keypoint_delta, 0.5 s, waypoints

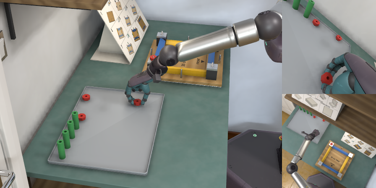R -9 932 1300, 0 100 0, -98 0 21, 22, tips 16 29 123, 23 67 125, 6 65 125, -10 40 62, -21 39 56. Base. Camera 1755, 0 57 82, 100 0 0

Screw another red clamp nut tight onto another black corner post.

R508400528486501504511501494t500510497i500492498m500494499r500501496l500501496 B500500500
